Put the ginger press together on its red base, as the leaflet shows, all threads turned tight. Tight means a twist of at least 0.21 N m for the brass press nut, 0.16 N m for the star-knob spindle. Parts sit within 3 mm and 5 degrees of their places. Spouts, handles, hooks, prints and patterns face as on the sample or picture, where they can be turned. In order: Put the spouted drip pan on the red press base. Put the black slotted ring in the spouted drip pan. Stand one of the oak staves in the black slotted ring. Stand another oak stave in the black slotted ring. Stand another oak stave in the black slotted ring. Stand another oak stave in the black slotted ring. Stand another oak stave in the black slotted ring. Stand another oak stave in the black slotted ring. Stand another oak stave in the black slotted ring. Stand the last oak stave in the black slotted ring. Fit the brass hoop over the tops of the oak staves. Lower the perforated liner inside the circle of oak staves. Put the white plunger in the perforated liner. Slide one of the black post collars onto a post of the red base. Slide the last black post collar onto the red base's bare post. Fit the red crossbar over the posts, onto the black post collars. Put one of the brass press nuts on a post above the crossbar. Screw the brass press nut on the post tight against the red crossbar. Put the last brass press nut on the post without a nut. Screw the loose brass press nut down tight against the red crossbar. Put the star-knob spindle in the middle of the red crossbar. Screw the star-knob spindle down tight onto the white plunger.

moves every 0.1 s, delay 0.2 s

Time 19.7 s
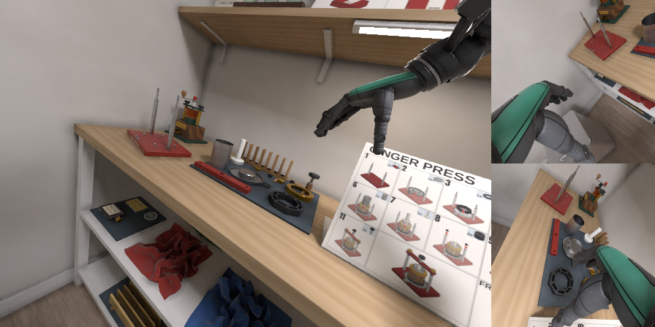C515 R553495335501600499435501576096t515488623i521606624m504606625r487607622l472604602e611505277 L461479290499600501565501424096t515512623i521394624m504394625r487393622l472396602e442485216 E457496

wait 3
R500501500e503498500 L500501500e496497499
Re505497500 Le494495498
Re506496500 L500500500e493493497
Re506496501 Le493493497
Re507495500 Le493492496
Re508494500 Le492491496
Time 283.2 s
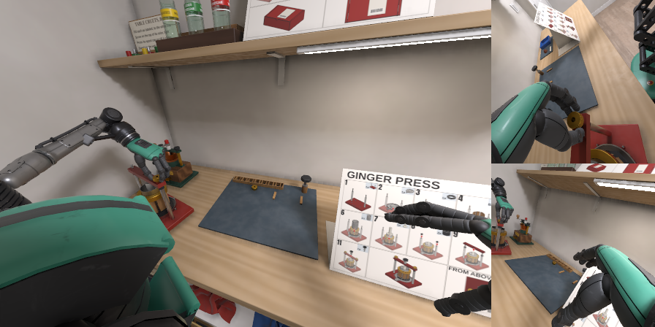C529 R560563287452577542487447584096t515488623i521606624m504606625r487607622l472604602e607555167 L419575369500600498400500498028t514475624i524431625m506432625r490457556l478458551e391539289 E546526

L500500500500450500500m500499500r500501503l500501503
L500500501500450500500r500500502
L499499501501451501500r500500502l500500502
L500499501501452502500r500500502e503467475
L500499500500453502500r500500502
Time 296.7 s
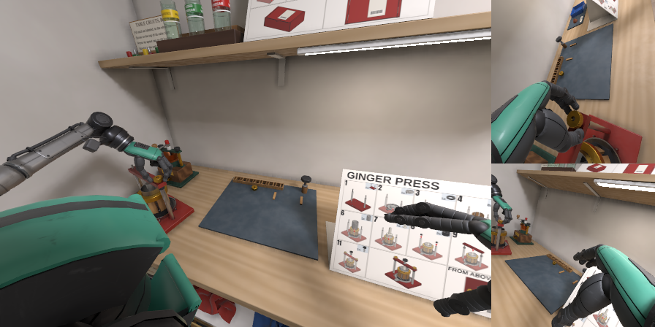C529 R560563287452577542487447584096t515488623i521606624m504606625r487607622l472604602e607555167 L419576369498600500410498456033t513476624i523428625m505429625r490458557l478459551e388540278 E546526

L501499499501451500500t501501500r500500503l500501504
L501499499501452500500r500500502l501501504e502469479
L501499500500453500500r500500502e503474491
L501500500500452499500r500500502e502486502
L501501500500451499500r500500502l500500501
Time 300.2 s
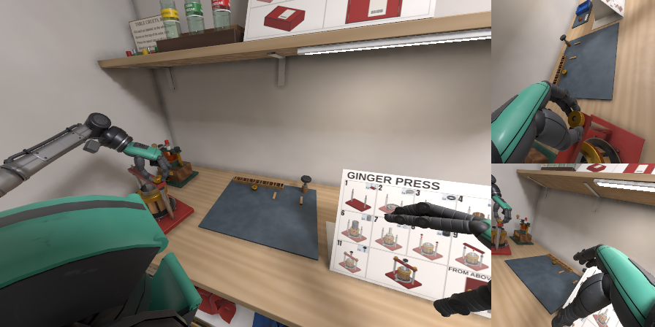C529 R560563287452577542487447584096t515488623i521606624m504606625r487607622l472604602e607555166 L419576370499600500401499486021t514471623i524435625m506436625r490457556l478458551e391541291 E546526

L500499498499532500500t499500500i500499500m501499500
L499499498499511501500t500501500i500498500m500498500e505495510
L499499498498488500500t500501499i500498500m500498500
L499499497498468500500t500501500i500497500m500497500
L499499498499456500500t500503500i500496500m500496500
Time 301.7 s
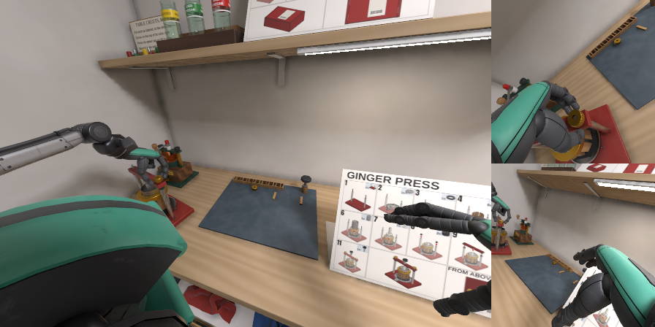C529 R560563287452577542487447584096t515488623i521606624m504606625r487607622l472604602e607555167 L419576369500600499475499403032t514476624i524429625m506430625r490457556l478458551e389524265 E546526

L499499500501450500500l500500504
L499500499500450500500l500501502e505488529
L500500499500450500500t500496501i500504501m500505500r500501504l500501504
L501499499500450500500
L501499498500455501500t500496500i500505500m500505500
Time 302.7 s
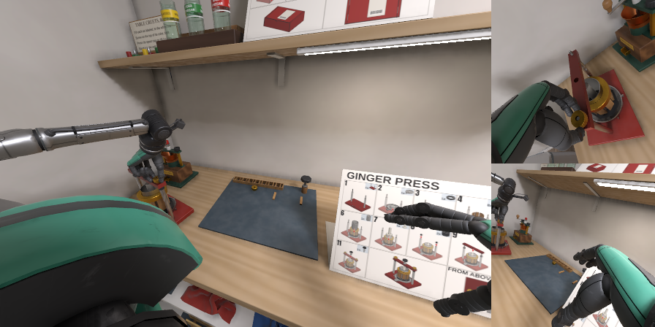C529 R560564287452577542487447584096t515488623i521606624m504606625r487607622l472604602e607555166 L419576368500600501593500463023t515472624i524434625m506435625r490460566l479461559e394518287 E546526

L500501501500548500500t502478493r500500497l501500497
L501501501500549500500t502480494m500506498r500500497
L502501501500549500500t502483495i499511497m500505499r500500497l500500498
L503502501500550500500t501487496i499509497m500503499r500500497l500500498e495518476
L503502500500549500500t502490497i499508498m500502499l500500498
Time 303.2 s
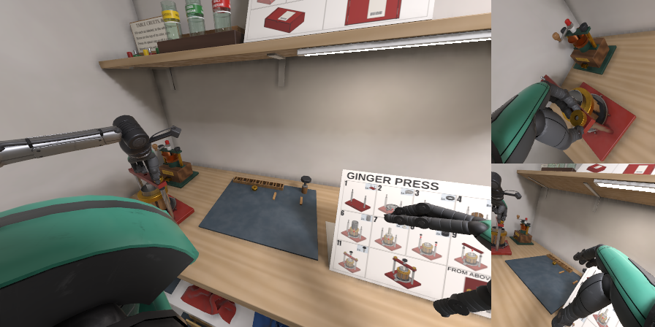C529 R560564287452577542487447584096t515488623i521606624m504606625r487607622l472604602e607555167 L419576369499600500540500408019t515470624i524434626m506438624r490460561l480461555e390521268 E546526

L503502500499548499500t502493498i499507498m501502499r500499498l500499498
L503502500499548499500t503494499e495533508
L503501500499549499500t503491498i499509498m500504499l500499499
L503501499499550499500t503488497i499510497m500505498r499499499l500499499
L502501498499551500500
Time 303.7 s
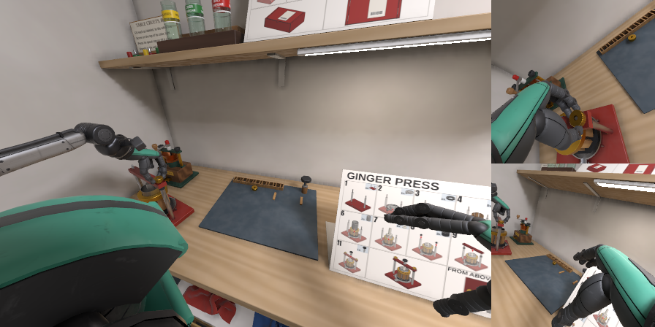C529 R560564287452577542487447584096t515488623i521606624m504606625r487607622l472604602e607555167 L419576369499600501456500410021t514471624i524434625m506436624r491460558l479460552e388535268 E546526

L502501498499551500500m500504499l500499499
L502501498499550500500t504488497i499509498r500499499l500499499
L502501498499550500500
L501500497498550500500
L501500497498546500500t502493498i499505498m500502499
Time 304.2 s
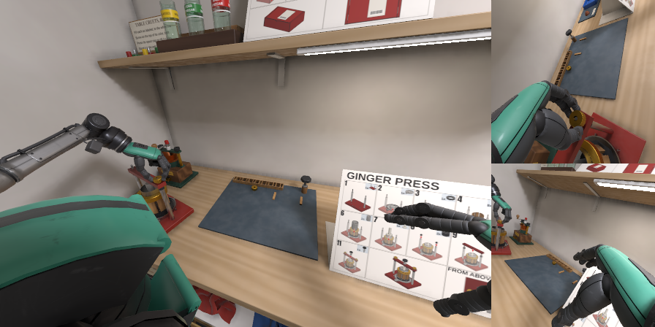C529 R560564287452577542487447584096t515488623i521606624m504606625r487607622l472604602e607555167 L419576370499600502402499478020t514471624i524434625m506437624r490458557l478458551e391541288 E546526

L501501497498538501500t500499500i500501500m500501500
L500500497499526501500t499501500i500499500m500499500
L499500497499513500500t498501500i500499500m500498500
L499500498t499501500i500498500m500497500
Lt499502500i500497500m500497500
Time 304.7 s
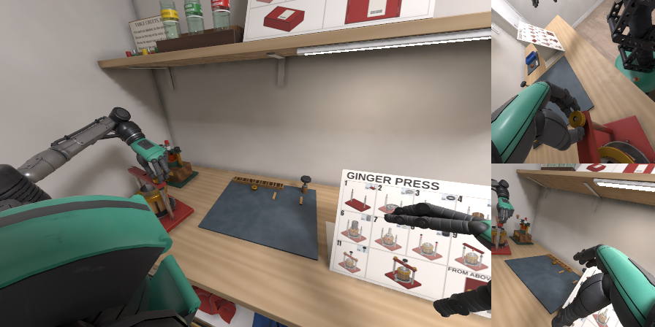C529 R560564287452577542487447584096t515488623i521606624m504606625r487607622l472604602e607555167 L419576370499600501409499542024t514473624i524433626m506436625r490458556l478458551e396539302 E546526

Lt500505500i500496500m501495500r500501502l501502502
Lt501504500m501494500r500501506l501503503
Lr500501505l500501504
L500499500500499500500m500498500l500501503
L500499500500490500500r500500502
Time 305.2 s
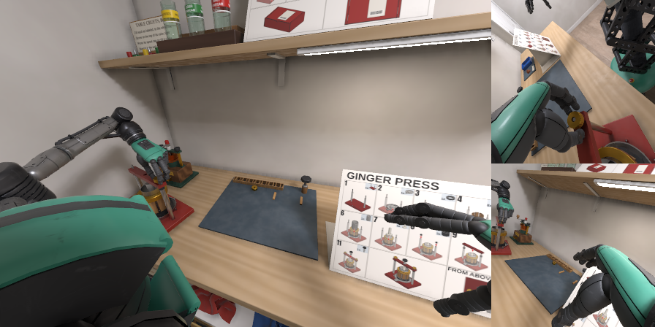C529 R560564287452577542487447584096t515488623i521606624m504606625r487607622l472604602e607555167 L419577370499600500410499543034t514478624i524429625m506428625r490459560l479461553e397539303 E546526

L500500500500478500500t501501500r500500502l500500502
L500500499500465500500r500500502l500500502e486506471
L500499499500457500500r500500502
L500499499500453500500r500500502l501500502
L500500499500452500500r500500502
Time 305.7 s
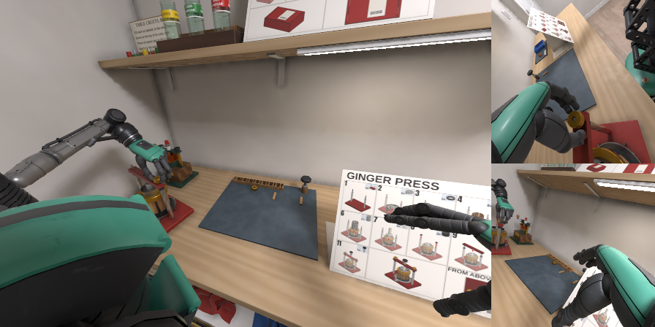C529 R561564287452577542487447584096t515488623i521606624m504606625r487607622l472604602e607555167 L419577370499600500400499507036t515478624i524428625m506427625r490459563l478461557e392542292 E546526

L501499499501451500500l501500502
L501500499501451500500
L500500499501452499500l500500501
L500499500501453499500
L501499500501453500500e504470479
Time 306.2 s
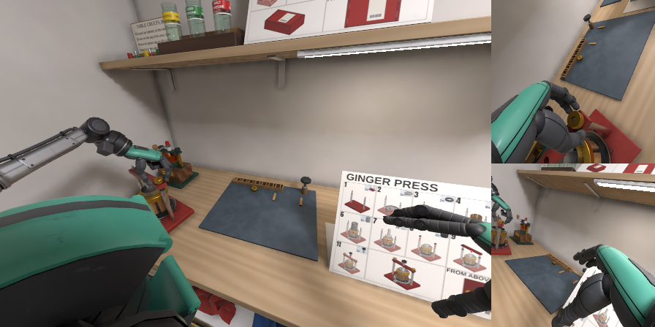C528 R561565287452577542487447584096t515488623i521606624m504606625r487607622l472604602e607555167 L419578369499600500431499428036t515479624i524428625m506427625r490459566l479461559e388537271 E546526

L502500500500453500500t500498500i500502500m500501500
L502500500500453499500t500493500i500508500m500507500e504482500
L501499500500454499500t500489500i500512500m500511500e501491509
L499500501501460500500t500490500i500506500m500511500
L499500500500468500500t500501500i499502500m500500499
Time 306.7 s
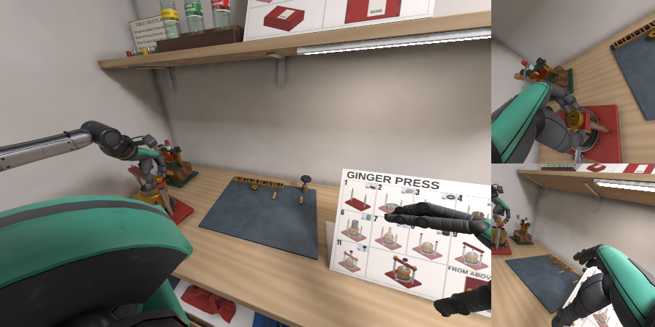C529 R560563287452577542487447584096t515488623i521606624m504606625r487607622l472604602e606555167 L420576369500600500508500400028t515475624i524433626m506431625r490459566l479461559e389524266 E546526

L499500499500481500500t501491497i498505498m500504497r500500499l500500499
Lt503479492i498511496m499510495r500500497l501500497
L499500499499499500500t504473490i498514495m499513495
L499500499499501500500i498514495m499513495r500500497
L499500499500508500500t504474490i497516495m500515495r500500497l501500498
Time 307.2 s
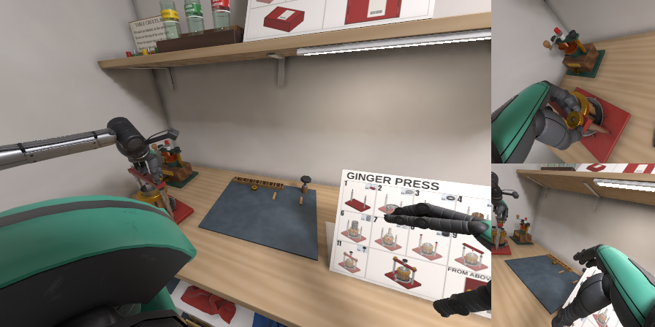C529 R560564287452577542487447584096t515488623i521606624m504606625r487607622l472604602e607555167 L420577369500600501544501410021t515470624i524436626m506433625r490459564l479461558e390521271 E546526

L499499499500517500500l500500498
L499499499499529500500r500500497l500500498e497511485
L499500499499538500500t501474490r500500497l500500498
L500500499500542499500
L500499499501541499500t497474490m500512495r500499497l500499498e496525497
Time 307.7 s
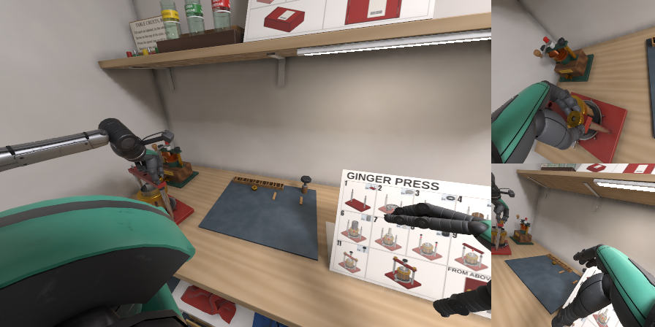C529 R560564287452577542487447584096t515488623i521606624m504606625r487607622l472604602e607555167 L420577369499600500515500401020t519470624i524436626m506435625r490460560l479461554e389525266 E546526

L499499500501535499500
L499499500500528499500
L500499500500517500500t495475490i498516494r499499499l500499499
L500499500
Lt493475490r499499499l500499499
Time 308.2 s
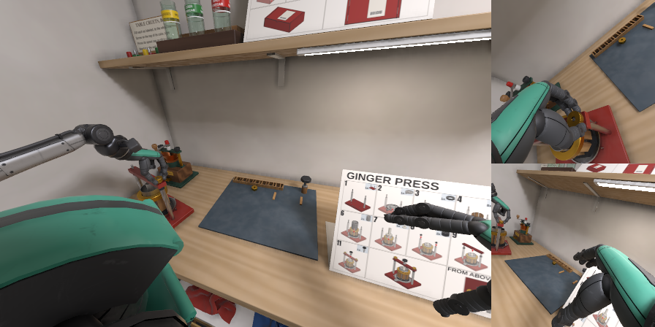C529 R560564287452577542487447584096t515488623i521606624m504606625r487607622l472604602e607555167 L419577369500600500457500410019t521469624i524436626m506435625r490459557l479460552e388534267 E546526

hold
L499499500500502500500t492475490i497515495r500499499
L499499500500512500500
L499499500500522500500t491475490
L499499500500528500500
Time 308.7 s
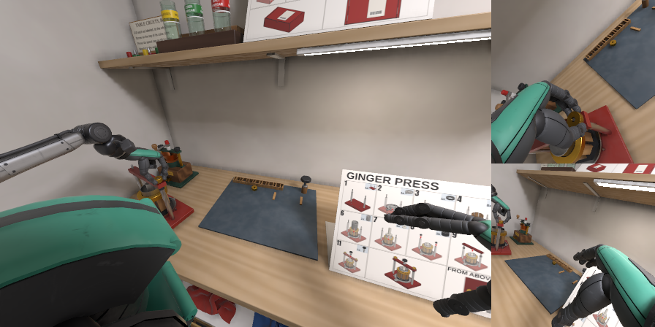C529 R560564287452577542487447584096t515488623i521606624m504606625r487607622l472604602e607555167 L419577369499600500449500414019t521469624i524436626m506435625r490458556l478459551e387536268 E546526

L498499500500528500500t490475490
L499499501500520499500
Lt488475489
hold
L498499501
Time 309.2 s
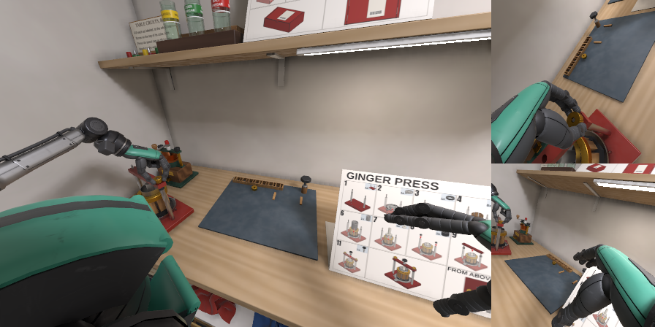C529 R560564287452577542487447584096t515488623i521606624m504606625r487607622l472604602e607555167 L419577369500600500423500437018t521469624i523437626m506435625r490457556l478459551e388540275 E546526

L498499501501502500500
L498499502501511501500t487475489i498513495
L498499502500522501500
L498499502500528500500
L497499505500528500500t499476490i498510496m499514494
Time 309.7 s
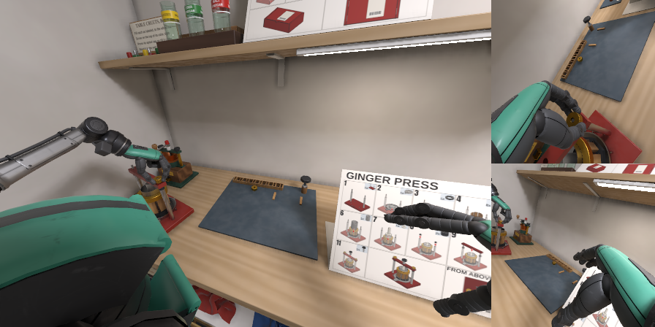C529 R560564287452577542487447584096t515488623i521606624m504606625r487607622l472604602e606555167 L420577369499600500414499449015t519468623i523441624m507434625r490457556l478459551e388541278 E546526

L497499506500519500500
hold
L497499505501502500500t493480492i498511496
hold
hold
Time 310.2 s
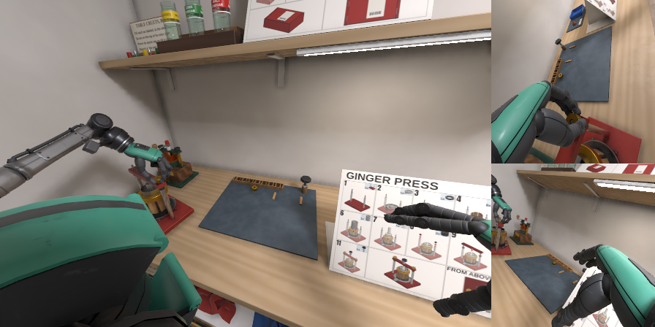C529 R560564287452577542487447584096t515488623i521606624m504606625r487607622l472604602e606555167 L419577369499600500403499475011t525463622i523441624m506435625r490457556l478459551e389542285 E546526

Lt496486495i499510497m500510496
Lt497494498i500504499m500504499
Lt500501500i500499500m500499500
Lt499501500m500499500
Lt498502500i499499500m500498500
Lt497502500i499499500m500498500
L499500502t495507501i499496500m500495500r500500501l500500501
